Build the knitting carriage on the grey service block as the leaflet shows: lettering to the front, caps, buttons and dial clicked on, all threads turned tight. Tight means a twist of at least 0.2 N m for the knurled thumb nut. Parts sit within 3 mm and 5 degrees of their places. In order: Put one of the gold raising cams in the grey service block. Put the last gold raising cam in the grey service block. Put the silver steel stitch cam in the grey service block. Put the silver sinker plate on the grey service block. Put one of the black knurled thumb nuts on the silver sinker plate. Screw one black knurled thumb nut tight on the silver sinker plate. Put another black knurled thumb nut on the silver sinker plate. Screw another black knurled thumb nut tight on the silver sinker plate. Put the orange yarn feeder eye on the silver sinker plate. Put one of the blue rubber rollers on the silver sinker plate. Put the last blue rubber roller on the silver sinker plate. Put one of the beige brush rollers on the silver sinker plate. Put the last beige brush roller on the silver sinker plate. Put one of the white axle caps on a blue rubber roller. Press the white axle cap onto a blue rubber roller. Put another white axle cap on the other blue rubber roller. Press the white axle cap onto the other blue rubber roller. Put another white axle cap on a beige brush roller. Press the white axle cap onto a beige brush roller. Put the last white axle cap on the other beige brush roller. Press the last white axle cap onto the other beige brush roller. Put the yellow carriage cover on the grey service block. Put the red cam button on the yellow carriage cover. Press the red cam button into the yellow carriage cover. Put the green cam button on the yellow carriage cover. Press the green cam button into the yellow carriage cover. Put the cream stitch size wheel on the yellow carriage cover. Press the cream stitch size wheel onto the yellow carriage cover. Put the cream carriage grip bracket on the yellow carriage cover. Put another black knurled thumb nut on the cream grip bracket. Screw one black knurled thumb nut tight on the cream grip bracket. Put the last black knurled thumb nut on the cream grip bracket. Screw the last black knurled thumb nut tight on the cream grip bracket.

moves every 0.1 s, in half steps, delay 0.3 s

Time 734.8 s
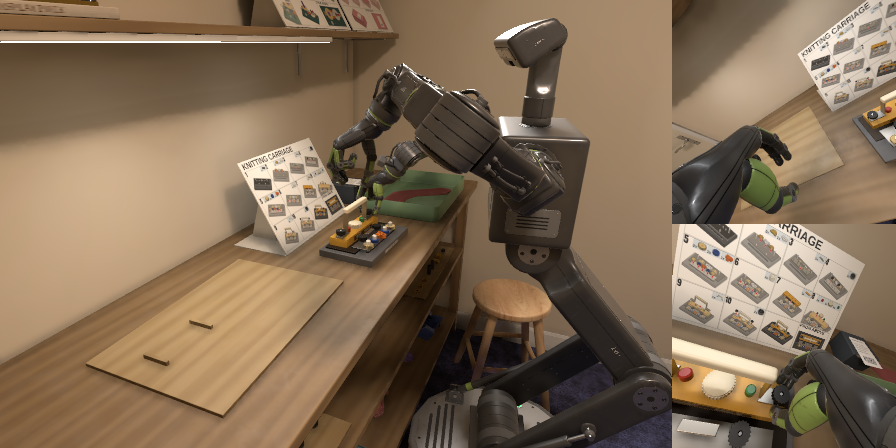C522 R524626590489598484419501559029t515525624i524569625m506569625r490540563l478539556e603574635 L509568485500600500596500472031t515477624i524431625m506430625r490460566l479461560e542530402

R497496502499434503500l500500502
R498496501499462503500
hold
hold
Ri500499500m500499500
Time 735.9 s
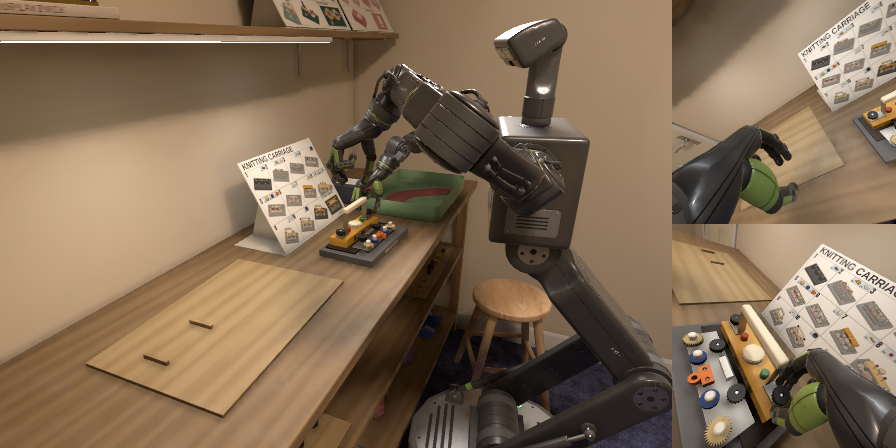C522 R523626590502598479401500488024t515527624i524565625m506566626r490540566l479539560e614569638 L509568485500600500596500472031t515477624i524431625m506430625r490460566l479461560e542530402

R503498498500518500500t501513496m500493497l501500497
R505498497500548500500t501513497i499493498m499492498r500500497l501501497
R505498497500568500500t501510498i499494499m499493498r500500497l501500497
R505498497500580500500t502509498l500500498
R505498497500588500500t502507499i499495499m500494498r500500497l500500498
R503498498498594501500t501505498m500495498l500500498
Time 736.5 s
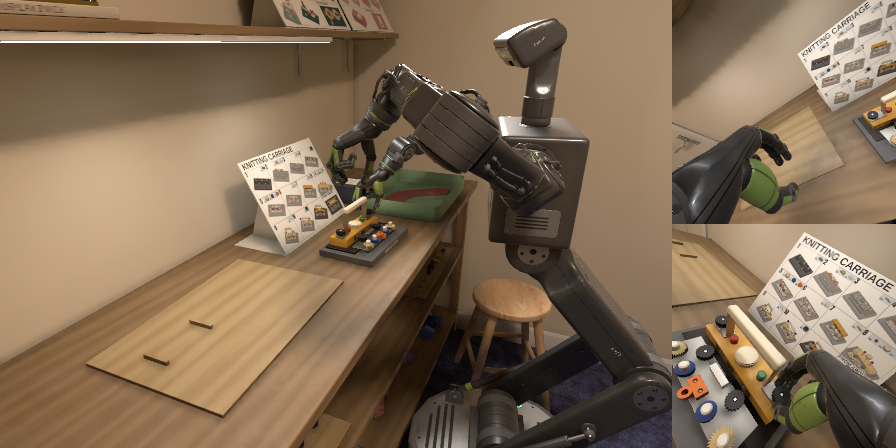C522 R524626590498598480401500511019t515530624i524564625m506565626r490540562l479540556e615569638 L509568485501600500596499472031t515477624i524431625m506430625r490460566l479461560e542530402

R503498496497598499500t500503499i499496498m500496498r500501497l500501498e407520474
R504498495499600498500t500503499i499498499m500497499r500501499
R504498495501600497500r499502500l500501500
R504496495502570499500t501506499i499497499m500496499l500500501
R503496498502532499500t501508498i499496499r500501500l500501500
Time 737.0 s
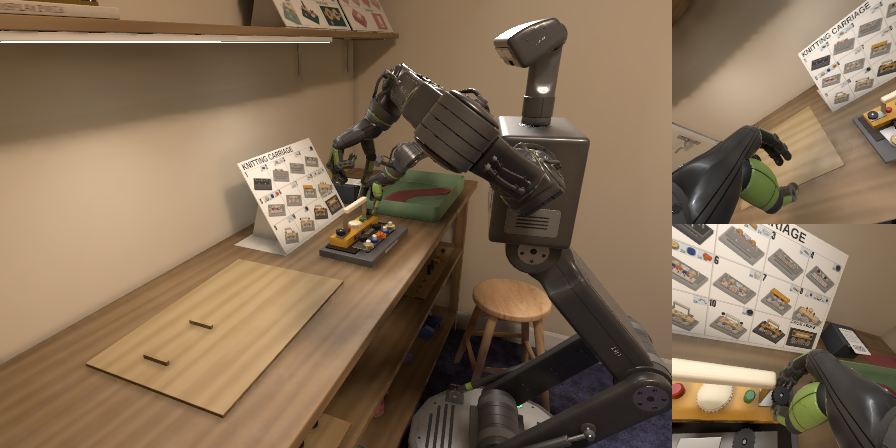C522 R523626590482598487443501582020t515528624i524563625m506565625r490540558l479540553e600574634 L509568485500600500596500472031t515477624i524431625m506430625r490460566l479461560e542530402

Rr500501499l500501499
Rt501506499
Rt501504499i500497499m500497499
Rt500502500i500499500m500499500
Rt499500500i500501500m500501500r500499501l500500501
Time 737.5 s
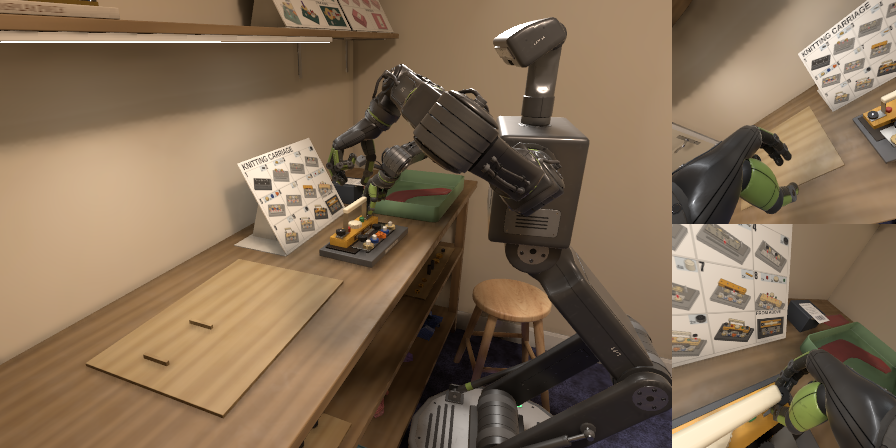C522 R523626590479598496481500598020t515529624i524564625m506565626r490542558l478541552e585579627 L509568485500600500596500472031t515477624i524431625m506430625r490460566l479461560e542529402

Rt500498500i500503500m500503500
Rt500497500i500504500m500504500
hold
R502498499i500503500r500500501l500499501
Rr500498503l501498503
R502498499500498500500r500498503l500499503
R503500501500470500500r500498503l501499505e525482516
R501500502500430500500r500500502
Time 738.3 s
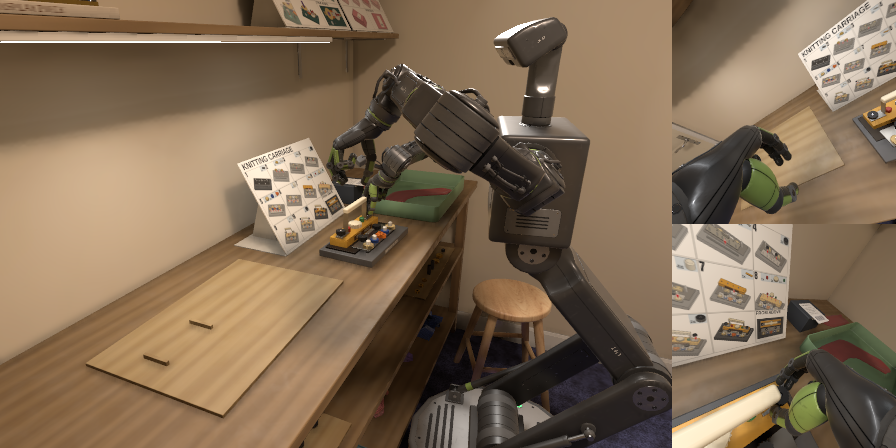C522 R524625590479598496481500598028t515525624i524568626m506569626r490542559l478541553e585579627 L509568485500600500596500472031t515477624i524431625m506430625r490460566l479461560e542529402

R502498503500406500500r500500502l501499503
R502496503501402502500m500500499r500500502
R501496502501400502500r500500502
R500498500500400500500e577470519
R498498501498406501500r500501501
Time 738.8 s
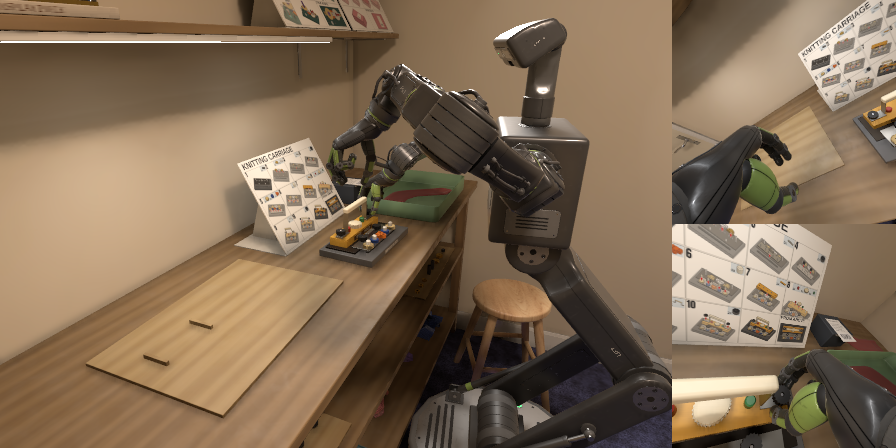C522 R523626590484598488442501581029t515525624i524569625m506569626r490540563l479539559e597575633 L509568485500600500596500472031t515477624i524431625m506430625r490460566l479461560e542530402

R497496502499420503500r500501501
R497496502499430503500
R498496501499456503500
R500496500499484503500
hold
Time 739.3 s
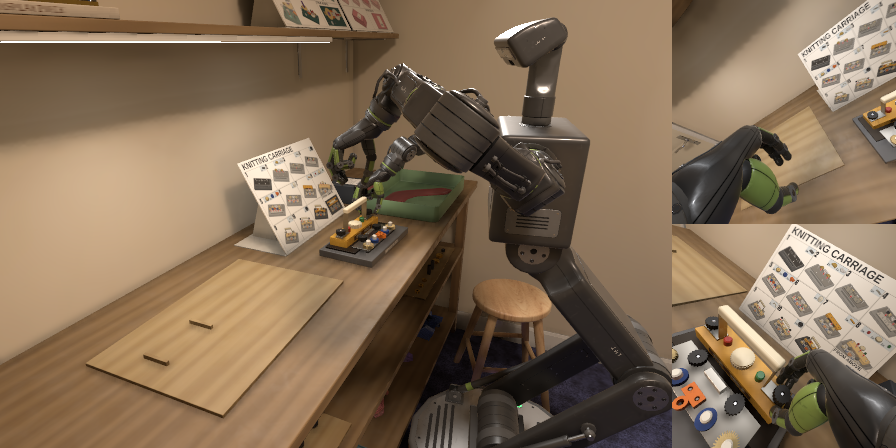C522 R524626590500598480400501508029t515525624i524569625m506569625r490540565l479539559e614569638 L509568485500600500596500472031t515477624i524431625m506430625r490460566l479461560e542530402

hold
Rt500504500i500495500m500496500
hold
Rt500504500m500496500
Rt501508498i499496499m500497499
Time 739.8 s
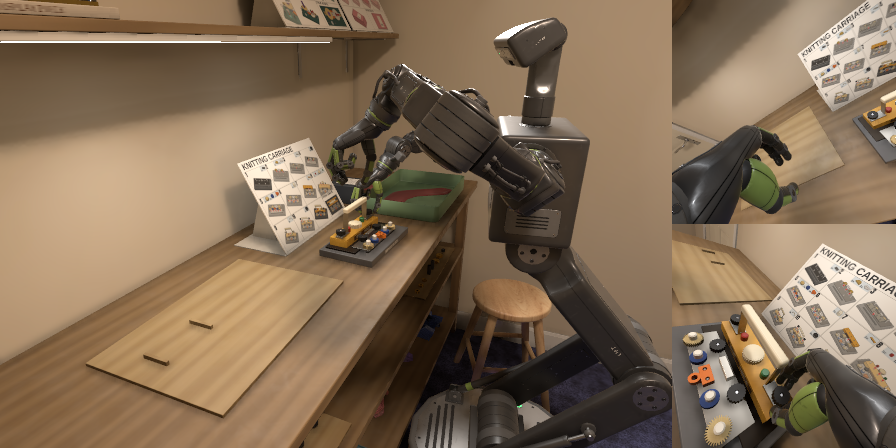C522 R523626590503598479401500488029t515525624i524569625m506569625r490540566l479539559e614569638 L509568485500600500596500472031t515477624i524431625m506430625r490460566l479461560e542530402

Rt502518494i499492497m500493497r500500497l500500498
Rt502522492i498490496m500491496l501500497
R502496499500504500500t501519494i499492498r500500497
R502496499500526500500i499492498r500500497l501501497
R503496498500554500500t501513497i499494499m499493498r500500497
R503498498500570500500t501511497i499495499m499494498l500500498
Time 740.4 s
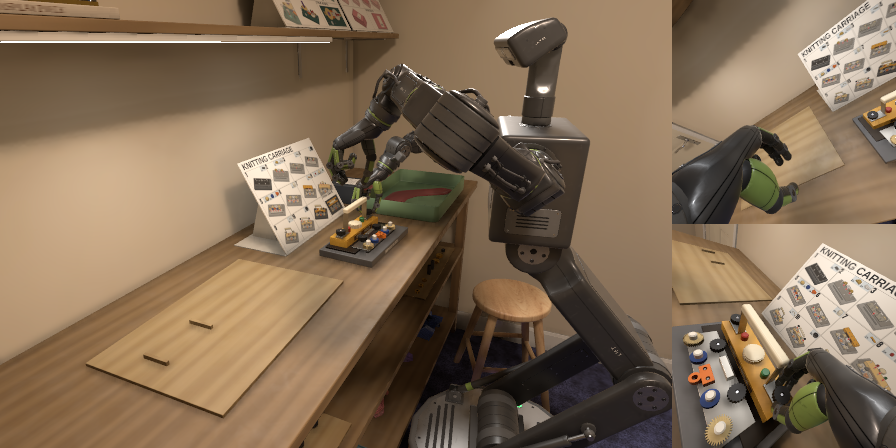C522 R524626590503598479401500488019t515530624i524564625m506565624r490540564l479539558e614569638 L509568485500600500596500472031t515477624i524431625m506430625r490460566l479461560e542530402

R503498498500580500500t501510497r500500497l500500498
R503496498500588500500i499495499m500495499l500500498
R503498498498594501500t501509498r500501497l500501498e427518484
R503498498498598501500t501508498i499496498l500501498
R503496498499600498500t501507498m500495498
